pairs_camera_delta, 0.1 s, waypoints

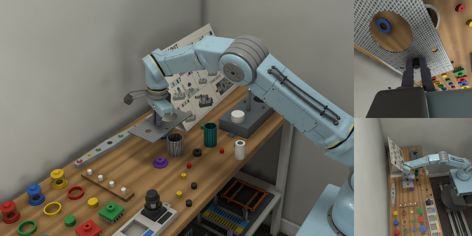R -68 7 1276, -5 86 50, 47 46 -75, 13. Base. Camera 807, -4 -85 -53

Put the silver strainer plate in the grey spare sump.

position x=+128 y=-74 z=+22 rotation rx=-0.1 ry=-0.4 rz=-0.5 grip=-13 | base forward=+0 left=+0 turn_left=+0.0
